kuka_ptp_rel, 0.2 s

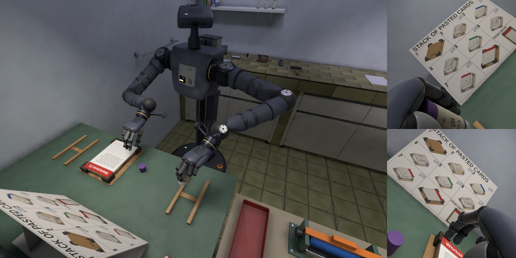R joints 52 16 -68 106 -2 -73 59, 589 51 916, 49 9 -87, 83 28 49, 46, tips 15 16 125, 24 77 125, 6 77 125, -10 40 66, -21 39 59. L joints 76 81 -88 111 34 -27 57, 589 369 942, 43 -6 -90, -89 12 -44, 24, tips 15 -28 124, 24 -66 125, 7 -67 126, -10 -43 56, -22 -41 51. Torso joints 647. Base. Camera 918 661 1506, -63 -48 -61, -61 79 1

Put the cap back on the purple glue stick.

R: PTP_REL {A1 3.41, A2 -1.82, A3 0.60, A4 -4.80, A5 11.02, A6 2.23, A7 -6.62}
L: GRIP(8.5)
